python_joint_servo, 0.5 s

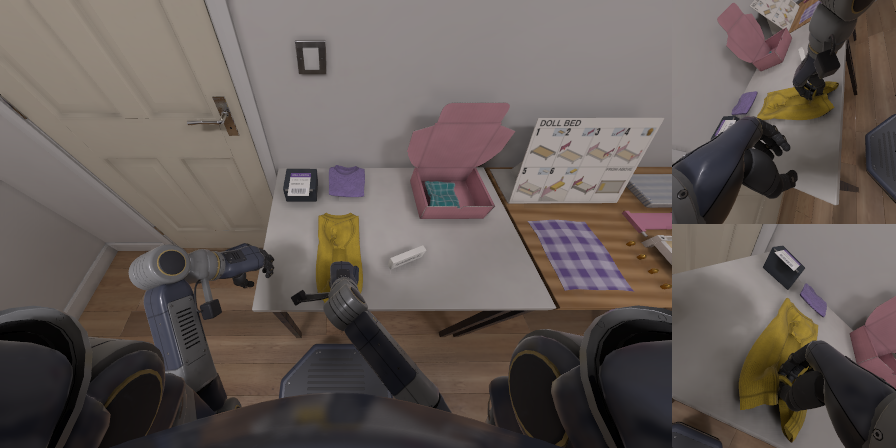R joints 12 -15 -54 103 -38 -66 45, 340 -6 808, 2 -1 -100, 100 -1 2, 0, tips 17 44 122, 21 59 125, 4 57 124, -13 55 122, -28 57 110. L joints -4 -8 27 125 40 -102 -59, 320 199 912, 0 0 -100, -64 77 0, 30, tips 15 -24 124, 21 -69 125, 4 -70 125, -13 -69 121, -28 -72 110. Torso joints 637. Base. Head 0 56. Camera 103 1 1486, 56 0 -83, 0 -100 0
right.servo_j([0.212, -0.254, -0.945, 1.805, -0.663, -1.160, 0.783])
right.gripper.move(0.000)
right.move_thumb(0.017, 0.044, 0.122)
right.move_index(0.021, 0.059, 0.125)
right.move_middle(0.004, 0.057, 0.124)
right.move_ring(-0.013, 0.055, 0.122)
right.move_little(-0.028, 0.057, 0.110)
left.servo_j([-0.068, -0.142, 0.474, 2.182, 0.694, -1.776, -1.027])
left.gripper.move(0.030)
left.move_thumb(0.015, -0.024, 0.124)
left.move_index(0.021, -0.069, 0.125)
left.move_middle(0.004, -0.070, 0.125)
left.move_ring(-0.013, -0.069, 0.121)
left.move_little(-0.028, -0.072, 0.110)
torso.move(0.637)
base.move(0.000, 0.000, 0.000)
head.move(0.000, 0.978)

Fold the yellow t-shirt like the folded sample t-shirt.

right.servo_j([0.245, -0.072, -1.054, 1.878, -0.500, -1.406, 0.770])
right.move_thumb(0.017, 0.052, 0.119)
right.move_index(0.021, 0.051, 0.123)
right.move_middle(0.005, 0.055, 0.123)
right.move_ring(-0.013, 0.054, 0.122)
right.move_little(-0.028, 0.055, 0.110)
left.servo_j([-0.068, -0.142, 0.474, 2.181, 0.694, -1.775, -1.027])
left.move_index(0.021, -0.068, 0.125)
left.move_middle(0.004, -0.069, 0.125)
left.move_little(-0.028, -0.071, 0.109)
